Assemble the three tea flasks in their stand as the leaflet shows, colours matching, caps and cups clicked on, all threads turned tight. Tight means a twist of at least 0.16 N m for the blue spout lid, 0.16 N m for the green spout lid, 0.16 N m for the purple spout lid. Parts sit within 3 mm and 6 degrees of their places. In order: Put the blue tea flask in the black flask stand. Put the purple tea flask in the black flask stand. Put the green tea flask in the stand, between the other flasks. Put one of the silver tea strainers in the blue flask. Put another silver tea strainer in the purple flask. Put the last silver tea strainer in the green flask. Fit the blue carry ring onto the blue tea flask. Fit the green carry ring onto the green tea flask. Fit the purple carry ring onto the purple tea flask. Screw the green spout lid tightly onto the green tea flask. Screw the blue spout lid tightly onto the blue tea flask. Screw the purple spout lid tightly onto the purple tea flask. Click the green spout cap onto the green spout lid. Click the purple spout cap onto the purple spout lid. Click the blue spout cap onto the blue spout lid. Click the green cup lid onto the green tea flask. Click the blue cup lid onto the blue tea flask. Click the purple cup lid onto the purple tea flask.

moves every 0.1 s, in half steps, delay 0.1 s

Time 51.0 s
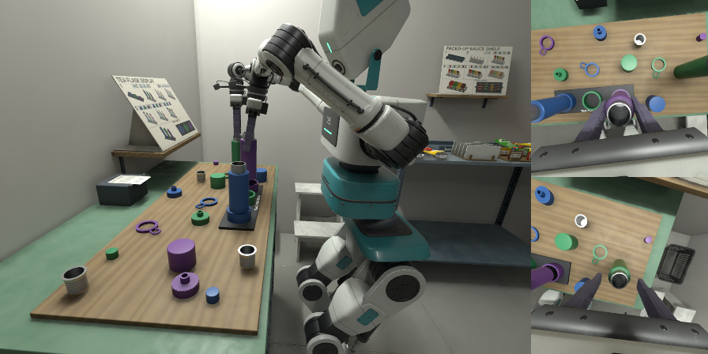C519 R466555538500600500498500600083e535493568 L481554474483598500501500600057e507482400

R500560500 L500520500
R500540500 L500524500
R500524498 L502530498
R500512500 L500530500
L500528500
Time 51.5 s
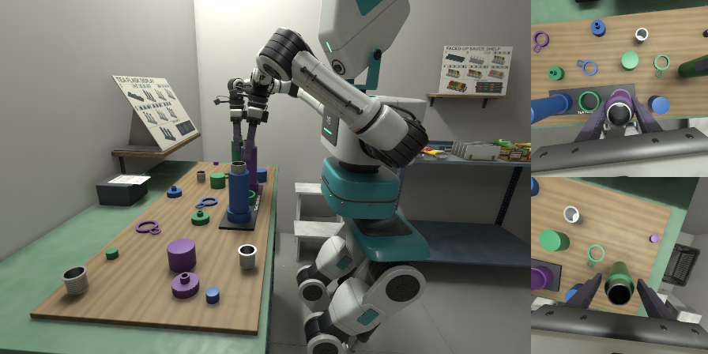C519 R466568538500600500498500600083e533500571 L481562474483598500501500600057e505484400

L500522500
L500512500
hold
hold
R500500500500500500465 L500502500500500500516
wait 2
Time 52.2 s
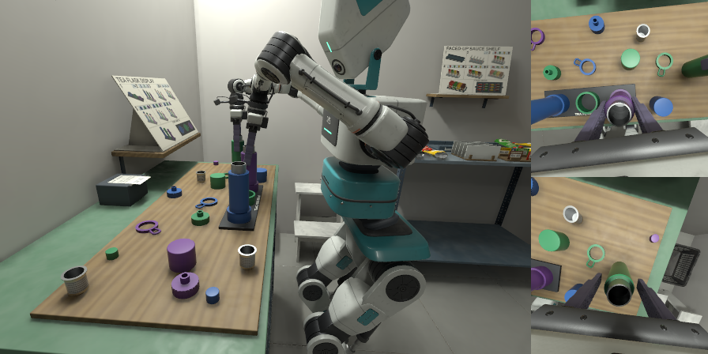C519 R466568538500600500498500600083e534500571 L481565474483598500501500600057e504485401

hold
hold
hold
hold
hold
L500474500
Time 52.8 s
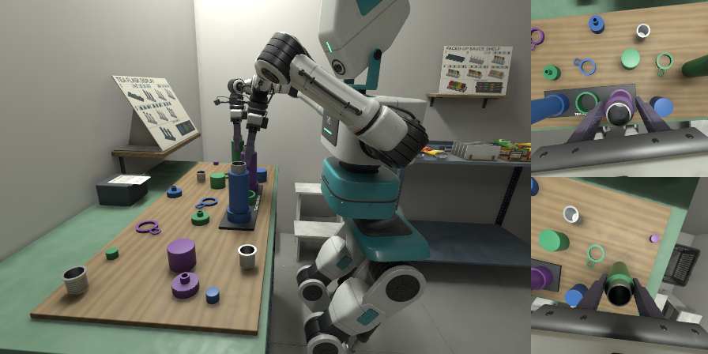C519 R466568538500600500498500600058e534500571 L481565474483598500501500600073e504485401

R500494500 L500448500500500500488
R501472496 L500428500
R501446485 L499424496
R506420462 L493430485
R511406436 L481444469
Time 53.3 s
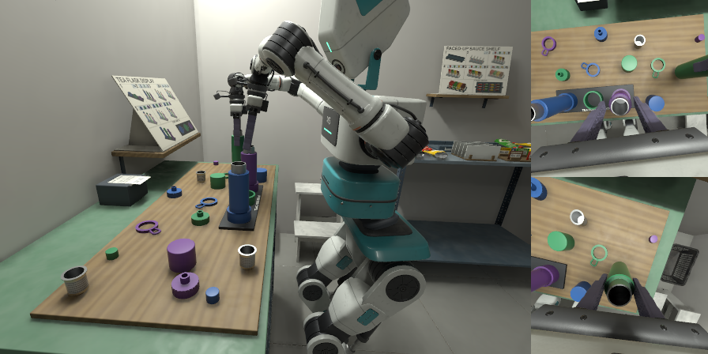C519 R466560535500600500498500600058e533498570 L481549473483598500501500600061e507481400

R511404418e482446457 L462462437500498502500
R512408407500502500500e481442449 L445476410501498504500
R513412401e480444445 L436488395501498504500
R513418399e478448439 L433498392499498504500
R514424397e479450433 L433506392499498504500
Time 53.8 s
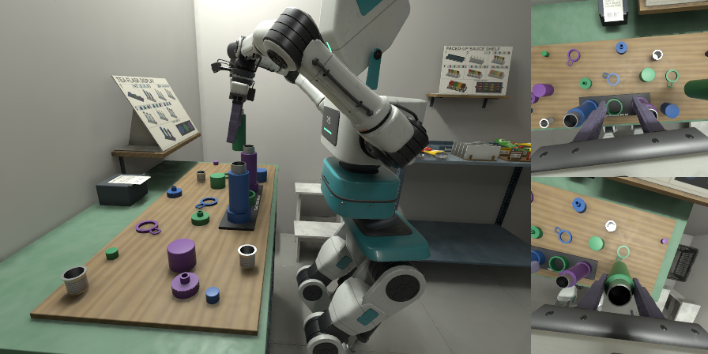C519 R470535511500600500499500600058e529484558 L468541452480598501500499600061e507479383

R515430392e482454426 L433508392499496504500
R516438388500502500500e480458420 L433510392499496504500
R518446386e482462416 L433512390499498506500
R517460380e483468412 L433516392499498506500
R516480376498502500500e484476409 L433518392499496504500
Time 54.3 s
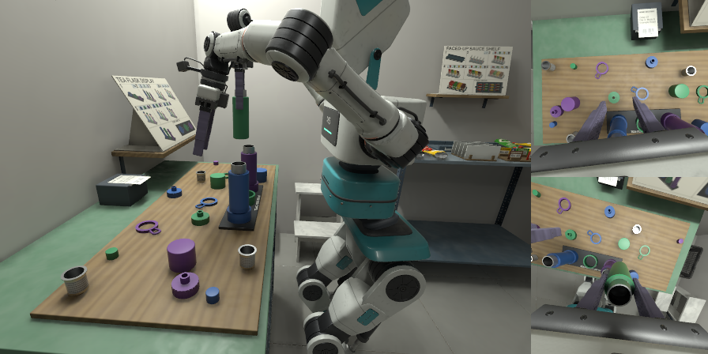C519 R475517480500600501500499600058e524472536 L450544421476597500498499600061e508484361

R517510380 L431520392499496504500
R515542390 L434522394499498504500
R511576412 L434524394499498506500
R508602435 L434526394499496506500e506522470
R506616460 L434528396499496504500e502524479
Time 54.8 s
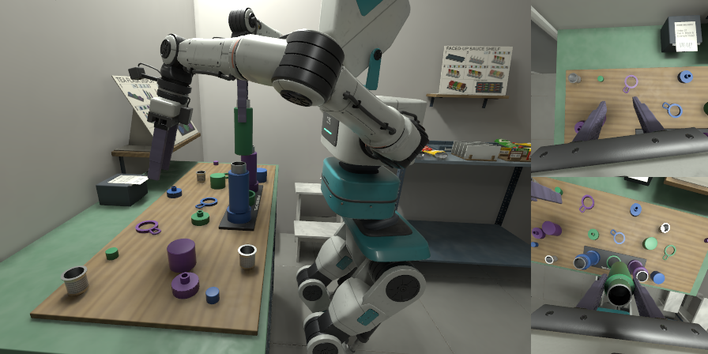C519 R479528451500600500501500600058e518470516 L431550391472596499495499600061e510493348

R504616479 L434530396497498505500
R502592491 L436536395497498507500
R502562498 L436538397499496506500
R500532500500502500500 L437544399499496506500
L441554409
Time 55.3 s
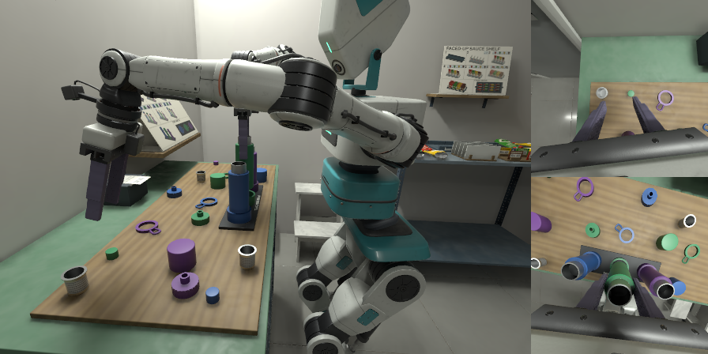C519 R480553446500600500501500600058e511476514 L412561359468595498492499600061e507504345

L456564432499498504500
L471566459
L484560483
L493552495
L500530500
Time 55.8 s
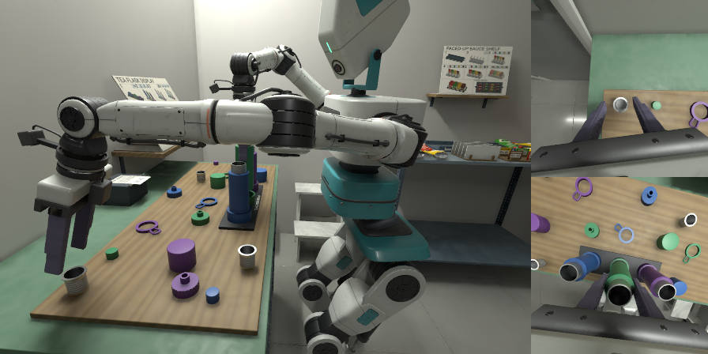C519 R480553446500600500502500600058e511476514 L405577348467594497491500600061e503513347

hold
hold
hold
R500514500 L498514502
R500530500e495504497 L498526502
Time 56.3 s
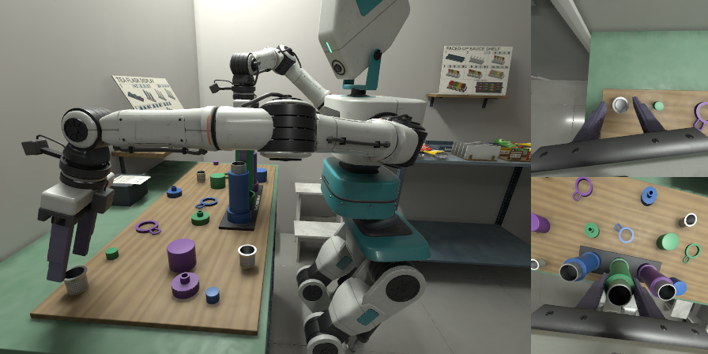C519 R480554446500600500502500600058e511477514 L405580348466594497491500600061e503515346

R500536500e495506497 L498524502
R500534500e493508497 L500514502
R500532500 L500506502
R500528500
R500522500
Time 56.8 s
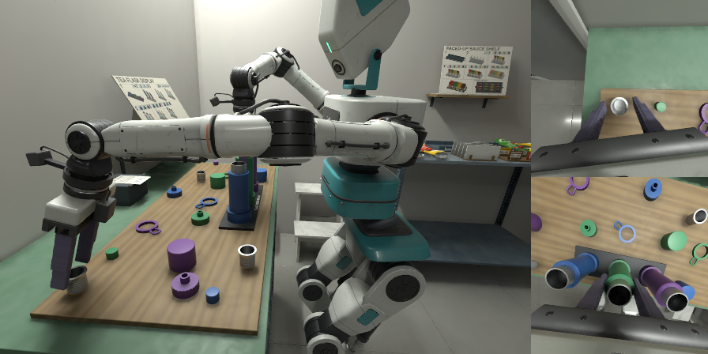C519 R480563446500600500502500600058e510478514 L405584349466594497491500600061e503517346

R500514500
hold
hold
R500500500500500500515 L500500500500500502470
hold
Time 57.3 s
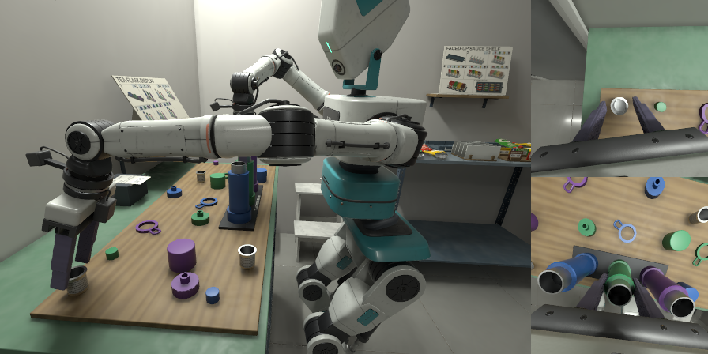C519 R480565446500600500502500600058e509480513 L405584349466594497491500600061e503517346

hold
L500500500
hold
hold
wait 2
R500474500 L508474507
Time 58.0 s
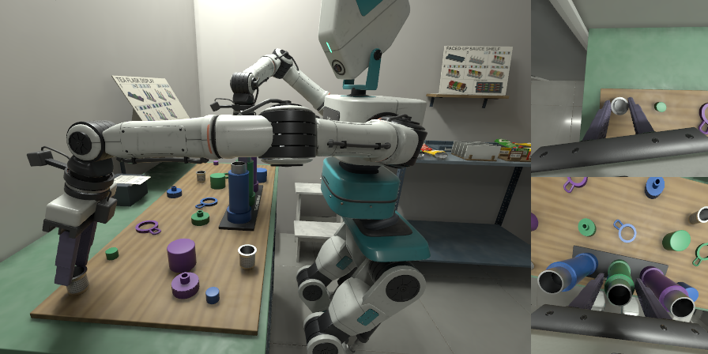C519 R480565446500600500502500600073e509480513 L405584349465594497491500600040e504517345

R500448500500500500489 L520444516
R502430500 L541420538500502498500
R500424502 L560414559500504498500e537440471
R490430510 L573418572
R478444523 L583424578500502498500
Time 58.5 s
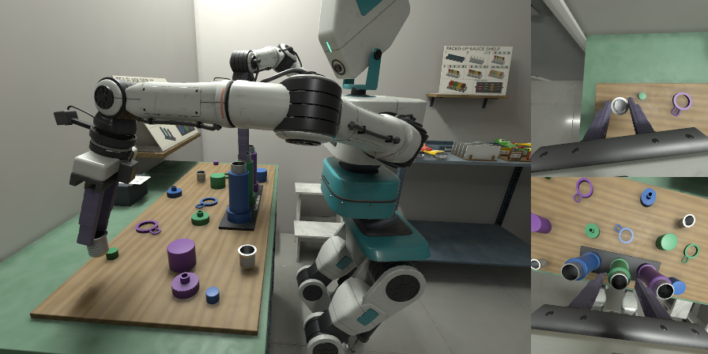C519 R480549447500600500501500600064e512475514 L415566359465594497492500600040e510507340

R457470548500498500500 L585430582502504498500
R438496571 L586436584502504498500
R425520586 L589440587502504498500
R419532589500498500500 L591444589500504498500e522458505
R419542589 L591448589502504498500e518456515
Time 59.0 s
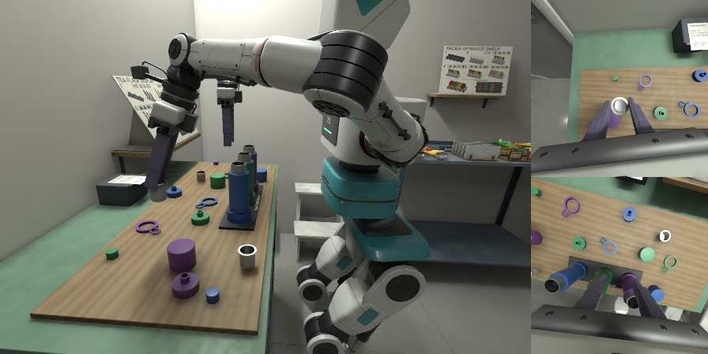C519 R464546464500600500500500600062e511478522 L439548382464593498496500600040e519496335

R421548589 L593452590501504496500
R423552587e482538520 L594456592501506496500
R423556587500498502500 L594460594
R426560584 L594472592500504498500
R429564579502498502500 L588484585500504498500
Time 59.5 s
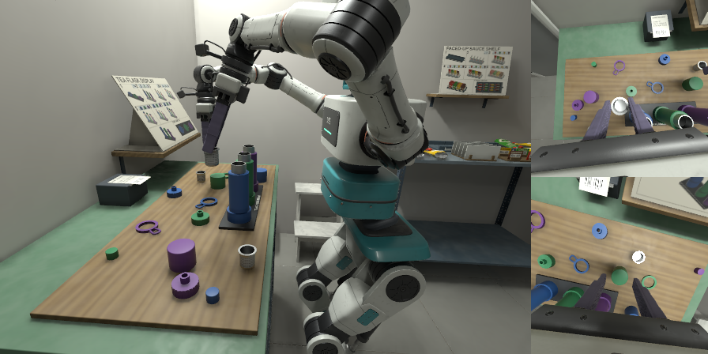C519 R441562490501600499499501600062e504493530 L467535409465594499500501600040e523482343

R445564559 L565504564502504498500
R463562535 L542520540
R481558516 L521518520
R493552504 L506506507
R500530500 L500500502
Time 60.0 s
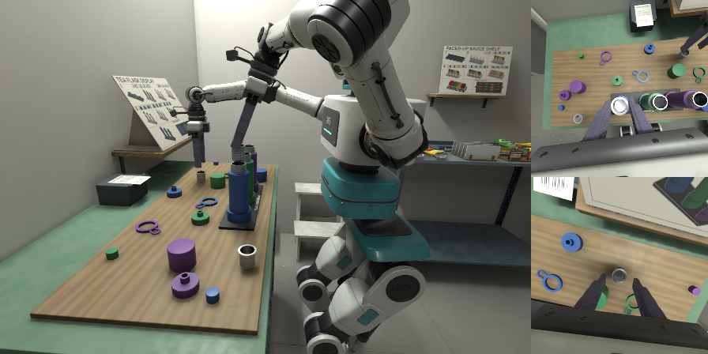C519 R432577499501600500498500600062e500502530 L477537419466594500501500600040e522479347

hold
hold
hold
R500514498 L498504500
R500526500 L500506502
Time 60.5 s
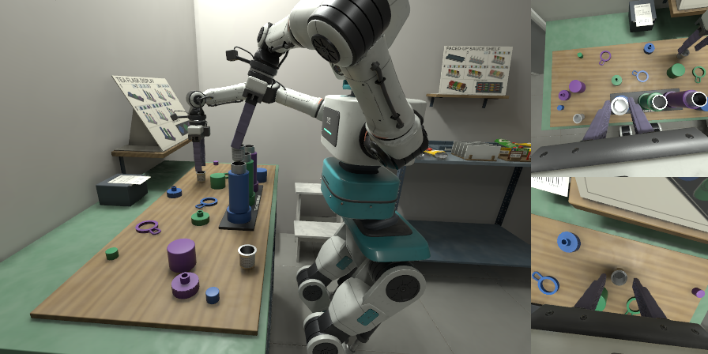C519 R432581499500600500498500600062e499504531 L477538419466594501501500600040e522479347

R500524500 L500508502
R500514500 L500510502
L500526500e498500498
R500502500 L500540500
L500538500
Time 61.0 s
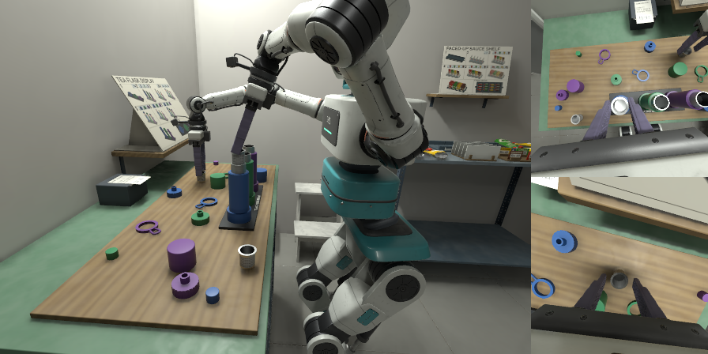C519 R432584499500600500498500600062e499506531 L477542419466594500501500600040e522479347

L502528500
L500518500
R500500500 L500512500
hold
hold
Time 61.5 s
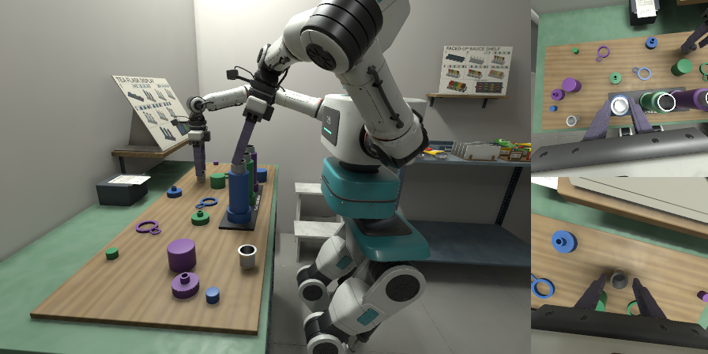C519 R432585499500600500498500600062e499506531 L477548419466594501501500600040e520481347

R500500500500500500469 L500500500500500500516
hold
hold
hold
hold
hold
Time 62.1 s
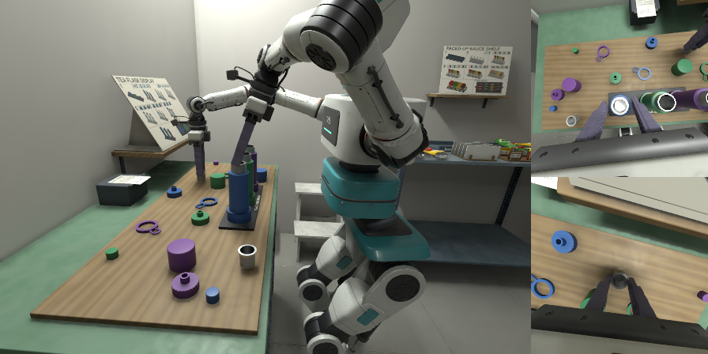C519 R432585499500600500498500600040e499506531 L477548419466594501501500600056e520481346

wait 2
R502472498 L502480489500500498500
R507438494 L505464474499500496500
R524406487 L510470444500502490500
R542390478e530436508 L516488417500502484505
R559388471e539430510 L520510395500502480500
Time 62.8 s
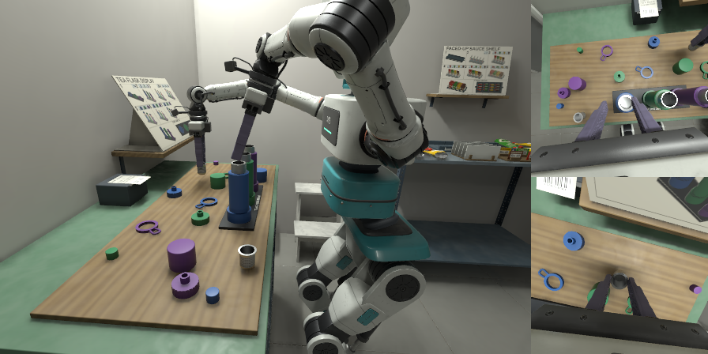C519 R435569497499600500498500600040e503496532 L479543410471596501502500600056e525485338

R572394464500502498500 L522530387497502478500
R583404457 L521548389497502478500e541556436
R592414453500502498500 L520562393497502478500e541558444
R601426447500502498500 L519574400498502480500e539560453
R604436444 L518582412498500482500
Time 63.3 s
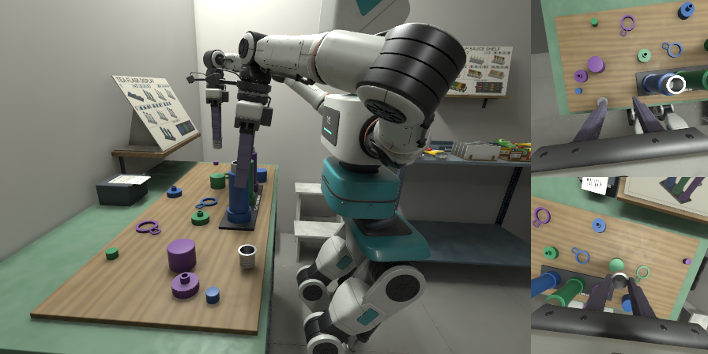C519 R455545488499600500499500600040e513482535 L484552383489599501504499600061e535498323

R605456446499502496500 L513592436497500486500
R598478450499504496500 L507596459496500493500
R570506464 L502580483
R540524479 L501554496
R518520490 L500528500
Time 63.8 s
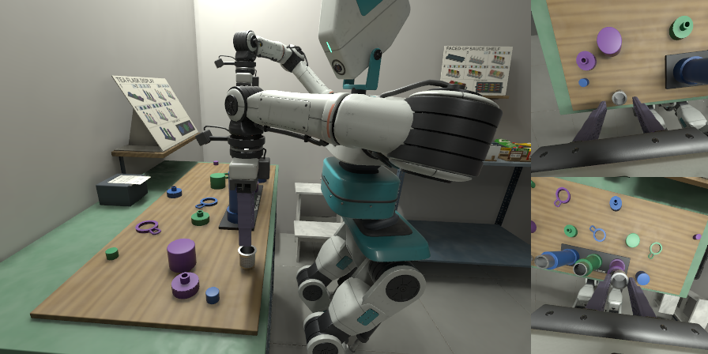C519 R480535475499600501501499600040e523473537 L487576368500600500505500600061e541511316

R505508497
L498500500
hold
hold
hold
R498504498 L500514500
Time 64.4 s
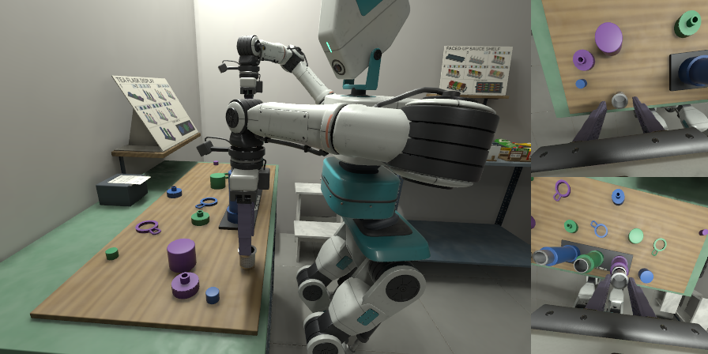C519 R483538474500600500501500600040e523473537 L487580368500600500505500600061e541512316

R498506498e503496497 L500526500
R498508498 L500524500
R500510498 L500514500
R500526500 L500506500
R500540502
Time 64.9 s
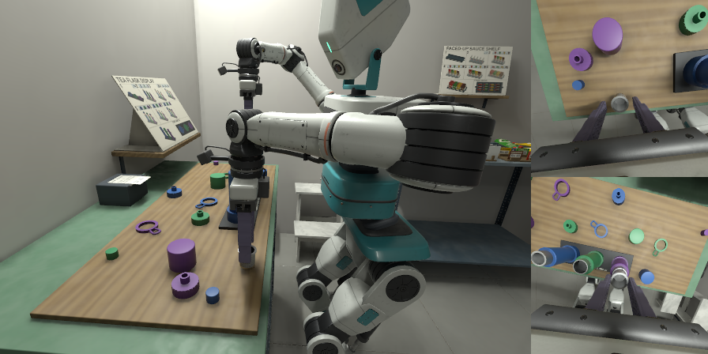C519 R482542473500600500501500600040e522473537 L487585368500600500505500600061e541513315

R500540500
R500530500
R500520500
R500512500
hold
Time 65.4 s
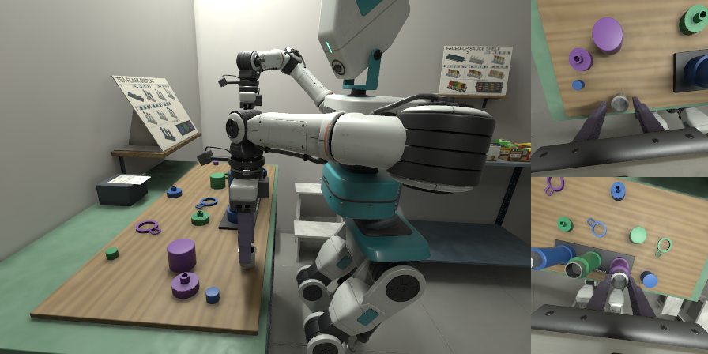C519 R482549473500600500501500600040e520475538 L487585368500600500505500600061e541514315

hold
R500500500500500500517 L500500500500500500470
hold
hold
hold
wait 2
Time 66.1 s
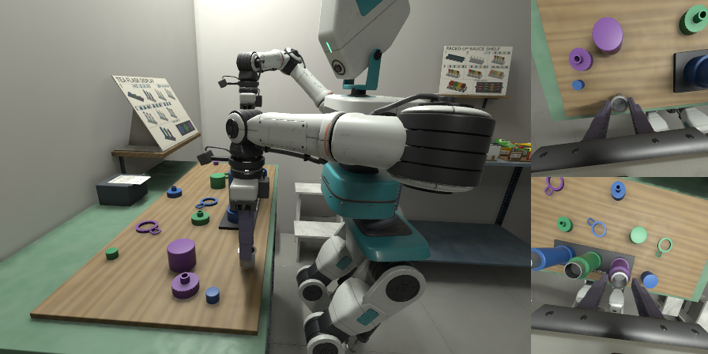C519 R482549473500600500501500600057e520476538 L487585368500600500505500600040e541514315

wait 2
R493480508500502500500 L502474508
R483464516500504500500 L502444518e492472510
R459476529500510500500 L503420542e478454521
R435502541500514500521 L508408564e466444532
R412532548500516500500 L518406580
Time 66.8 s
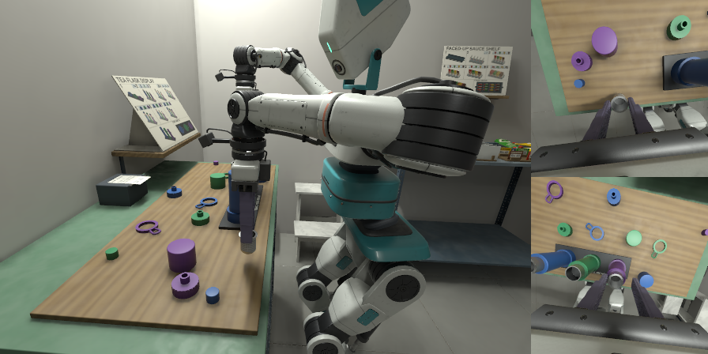C519 R476545478500600500507500600057e520477539 L488571375499600500504500600040e536505319

R405556554500518502500 L528412590
R425572568500520502500 L534418597502498498500
R453580584500520502500e494536536 L534422601e467430563
R480586595500516502500 L523426605e467428575
R499590597500514502500e515552570 L505430607502498500500e464434586
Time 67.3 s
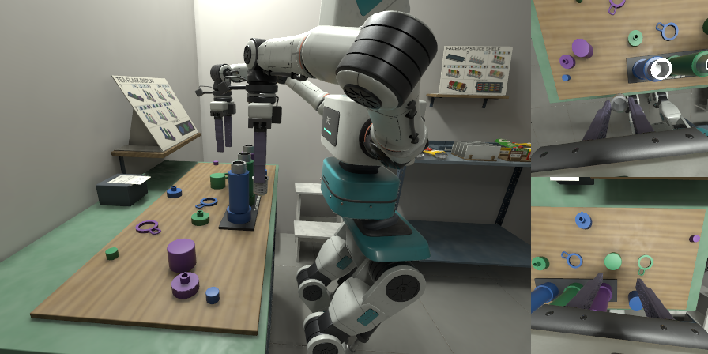C519 R457560494501600500523500597078e514485542 L494550398500600499504501600040e528490331

R501594588500514502500e511566569 L481434611e458444597
R495594573500514500500e506568554 L461442611e458456606
R494580548500510500500 L448454608e459468611
R493560524 L443466605502498502500
R496530509502502502500 L452490597
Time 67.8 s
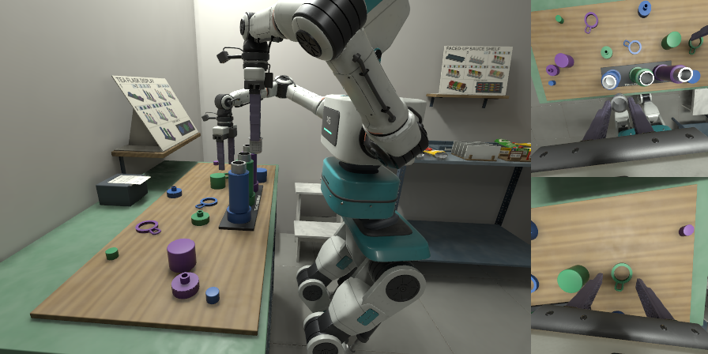C519 R456584515501600499535500594078e516501557 L488533428501600499503501600040e517475360

L465514581
L481532553500500502500
L491542526
L495530507
hold
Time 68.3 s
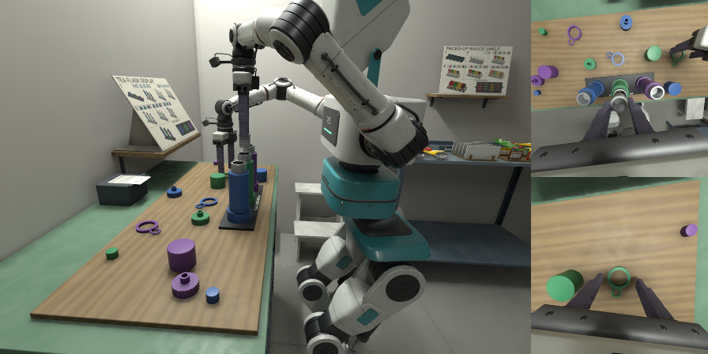C519 R455588517500600500535500594078e516502557 L480536446500600499502501600040e510476378

hold
hold
L500526500
L500550500
L500548500
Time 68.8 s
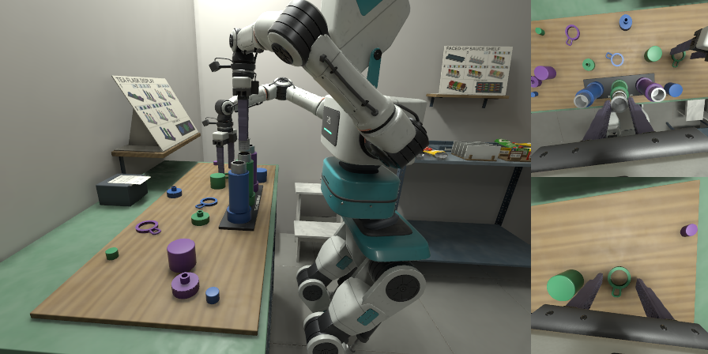C519 R455588517500600500535500594078e516502557 L480540447500600500502500600040e509478377

L498534500
L500522500
L500514498500500500517
L500508498
L500502500
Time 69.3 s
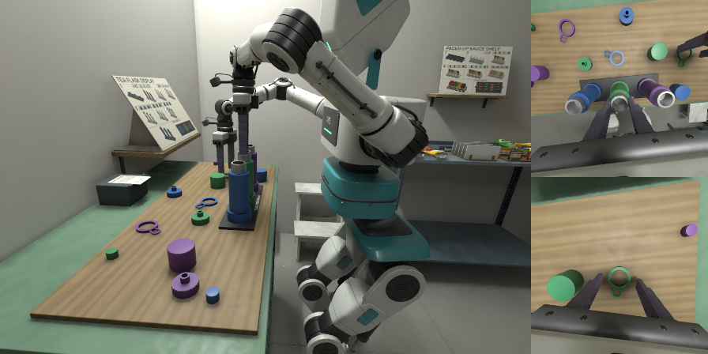C519 R455588516500600500535500594078e516502557 L480549446500600500502500600040e507481376

hold
hold
hold
L488486501500488500500
L474472502500476500500
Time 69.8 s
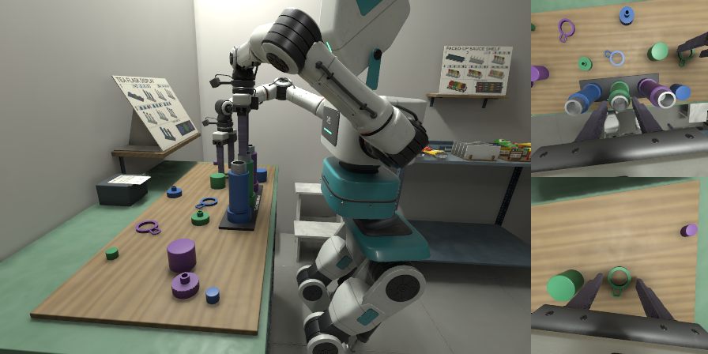C519 R455588516500600500535500594078e516502557 L480549446500600500501500600057e507481376

L454470504500458500500
L436478508500440500521
L422502509500430500500
L418532508500428502500e486518548
L428566506500436502500
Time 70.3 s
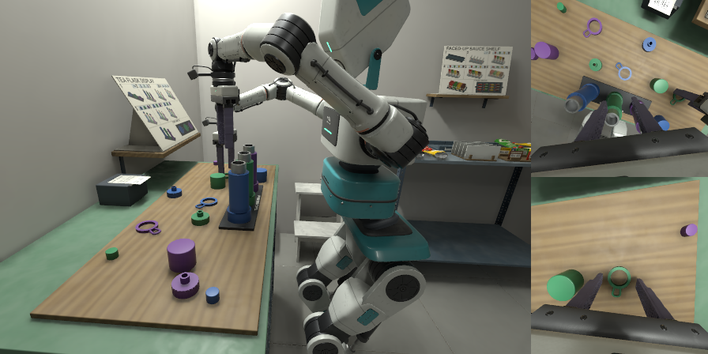C519 R455588517500600501535500594078e516502557 L461547448501600500446500584060e505482387

R500500500 L440592505500446502500
L456610504500460502500
L470616504500474502500
L482614502500484502500
L490604502500492502500
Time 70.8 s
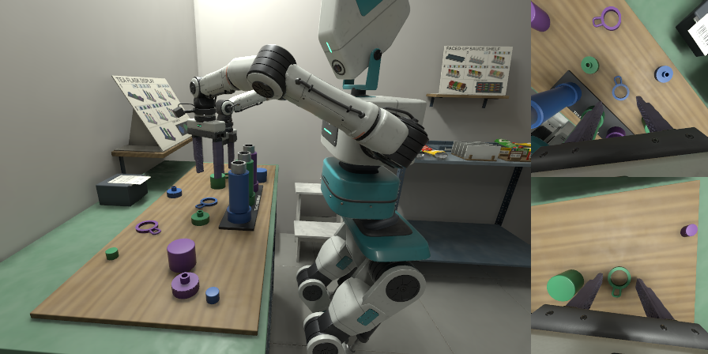C519 R455588516500600500535500594078e516502557 L450575449500600500420500560078e497495392

L496580501500496500500
L498554500
L498528500500500502500
hold
hold
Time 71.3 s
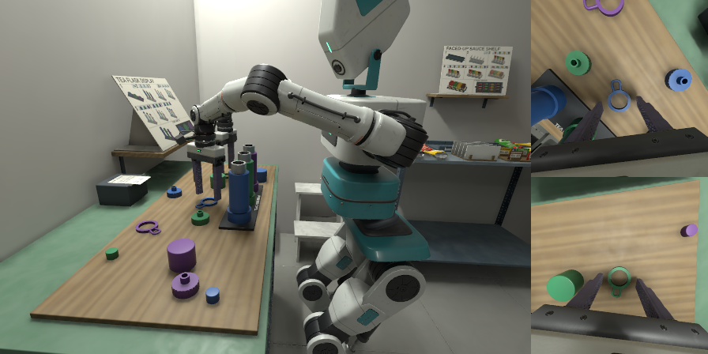C519 R455588516500600500535500594078e516502557 L450589449500600500419500559078e495501393

hold
L502514500
L502528500
L502528500
L500518500
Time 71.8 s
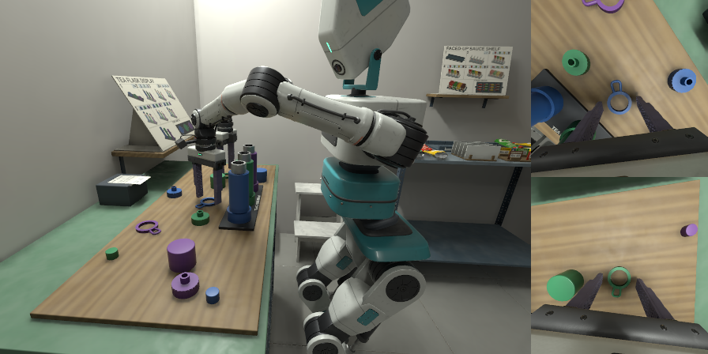C519 R455588516500600500535500594078e516502557 L450592449500600500419500559078e495503393

L500508500
hold
hold
L500500500500500500470
hold
hold
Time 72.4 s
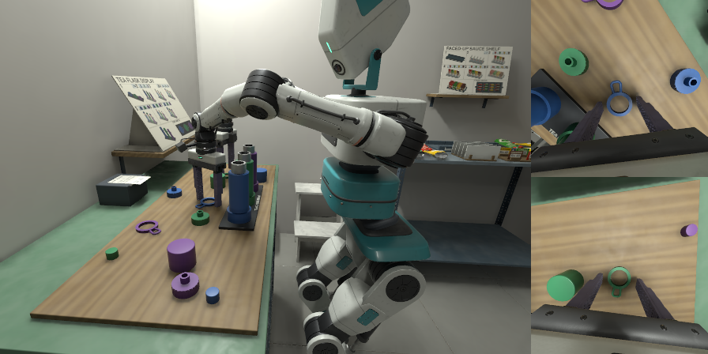C519 R455588516500600500535500594078e516502557 L450594449500600500419500559075e494504393

hold
hold
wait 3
L505480493500516500500
L509460484500534500500
L510436469500552500500
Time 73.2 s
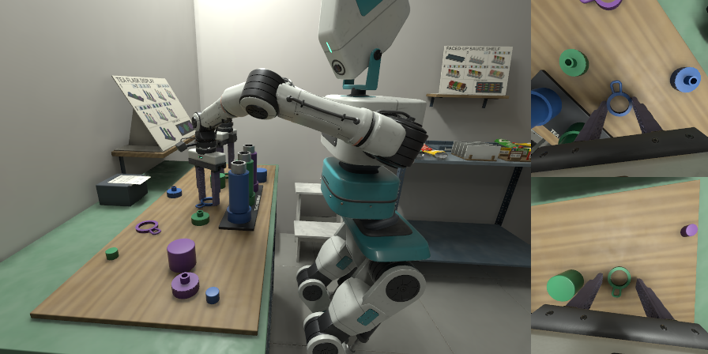C519 R455588517500600500535500594078e516502557 L450591448500600500425500566057e495501390

L511420455500570498500
L507406439500586498500e519458438
L503400430500594500500
L507398431500598500500
L515402437498600498500
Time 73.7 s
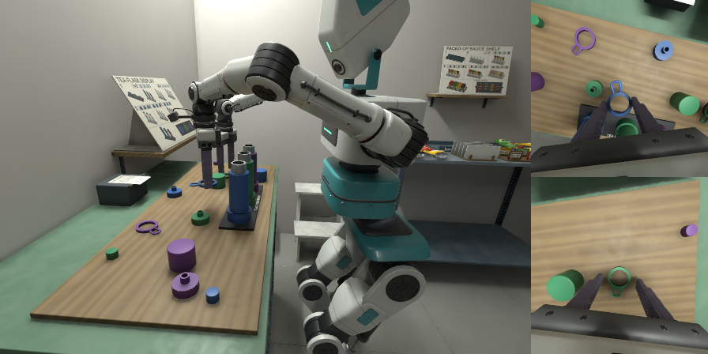C519 R455588516500600500535500594078e516502557 L453567433499600501490499600057e501491372

L528408451498600498500
L544414466498600498500
L556420477498598498500
L567430487500598498500e526480470
L570446491500598498500e522486471
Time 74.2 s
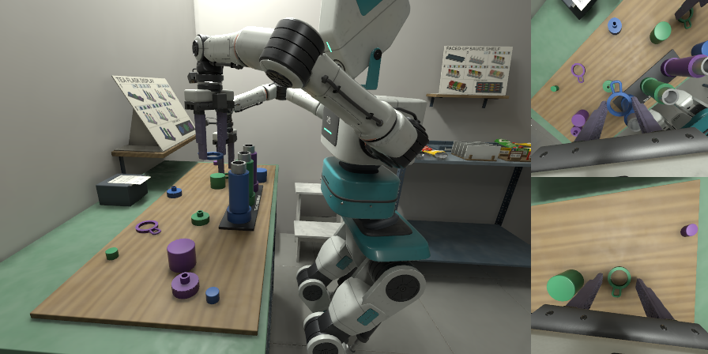C519 R455588516500600500535500594078e516502557 L464542422499600500575501566057e508485361

L568466491500594498500e514498470
L551502489500580498500e506512470
L534536486500560498500
L518552490500536498500
L507552496500516498500
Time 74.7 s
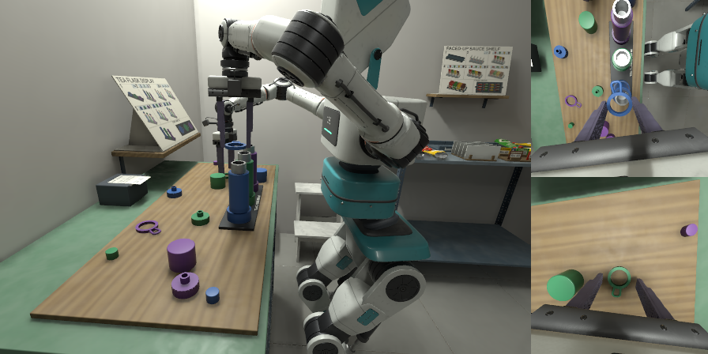C519 R455588516500600500535500594078e516502557 L478541419499600500600501498057e510489352

L502534500
hold
L500500500500500500500
hold
L500500500
L500504500500502500500
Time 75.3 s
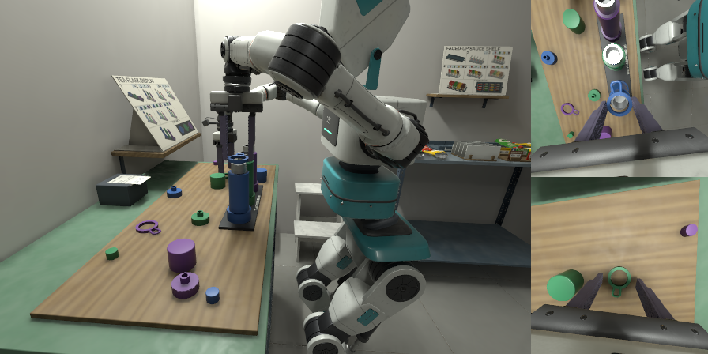C519 R455588517500600500535500594078e516502557 L478547419500600500600500494057e509491351

L500508500500504500500
L500512500
L500514500
hold
hold
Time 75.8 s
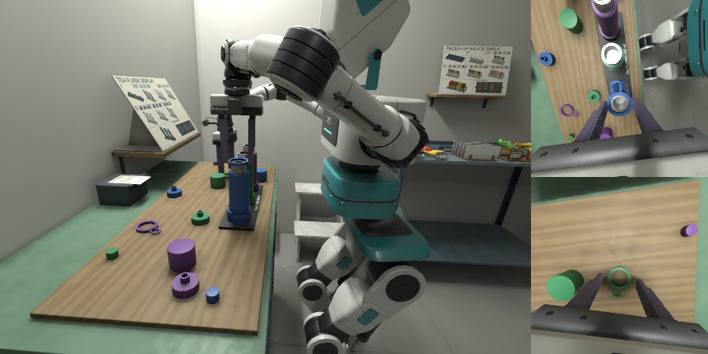C519 R455588516500600500535500594078e516502557 L478550419500600500600500492057e509492351

L500500500
hold
R500504500 L500502500
R500516500 L500510500
R500528500 L500520500
R500526500 L500520500
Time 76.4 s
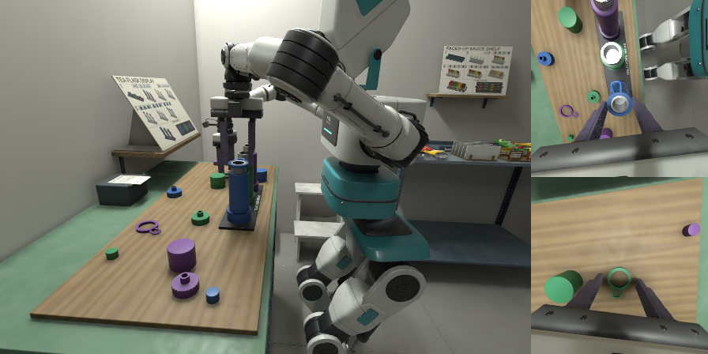C519 R455591516500600500535500594078e515504557 L478552419500600500600500492057e508493351

R500518500 L500516500
L500512502
R500502500 L500508500
hold
hold
